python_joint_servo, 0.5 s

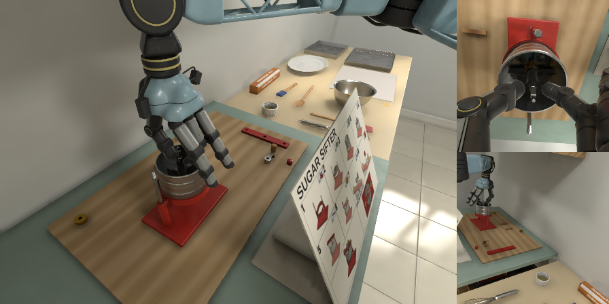R joints 52 82 90 104 -80 89 -128, 706 -23 191, -3 1 -100, -100 0 3, 24, tips 0 -24 176, 30 104 173, 0 23 178, -30 102 173. Torso joints 562. Camera 432 248 510, 38 -67 -64, -87 -50 1
arm.servo_j([0.911, 1.423, 1.577, 1.821, -1.396, 1.548, -2.233])
arm.gripper.move(0.024)
arm.move_thumb(0.000, -0.024, 0.176)
arm.move_index(0.030, 0.104, 0.173)
arm.move_middle(0.000, 0.023, 0.178)
arm.move_ring(-0.030, 0.102, 0.173)
torso.move(0.562)

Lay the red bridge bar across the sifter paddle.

arm.servo_j([0.912, 1.385, 1.627, 1.805, -1.347, 1.590, -2.241])
arm.move_index(0.030, 0.121, 0.160)
arm.move_ring(-0.030, 0.124, 0.158)
